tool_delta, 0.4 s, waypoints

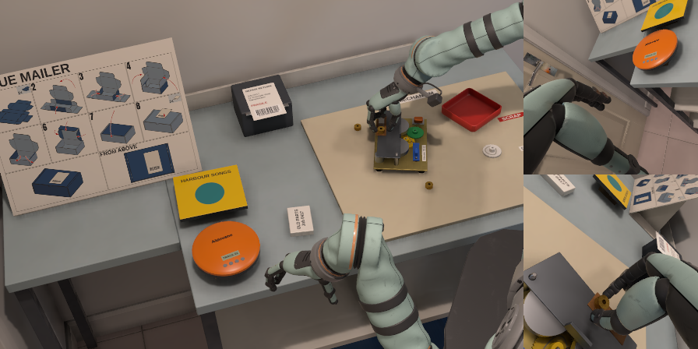R 169 1155 1252, 1 100 0, -100 1 1, 9, tips 13 24 104, 13 55 106, 6 37 53. L -16 1028 739, 0 100 0, 92 0 -40, 81, tips 13 10 103, 18 -89 104, 3 -89 105. Base. Camera 1222, -6 71 70, 100 8 0

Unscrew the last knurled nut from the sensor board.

R501502500500502574500t500499500i500500500m500500502 L500499500500500500500 B500500500
